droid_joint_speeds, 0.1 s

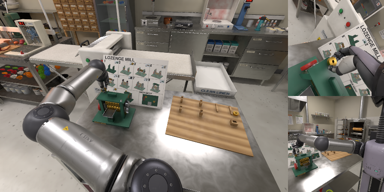R joints 102 9 -88 82 91 -54 -23, 407 -605 164, 0 3 -100, 32 -95 -3, 21, tips 12 22 104, 20 57 105, 5 55 105, -8 34 50. Torso joints 720. Base. Head -78 40. Camera 69 -84 603, 16 -75 -64, -98 -21 0

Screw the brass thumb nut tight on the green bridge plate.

[-0.43, 0.30, -0.47, -1.04, -1.05, -0.98, 3.00, 0.92, 0.003, -0.028, 0.003, -0.002, 0.011, 0.002, 0.005, 0.020, 0.001, 0.000, 0.010, -0.006, 0.000, 0.000, 0.000, 0.00, 0.00, 0.00]
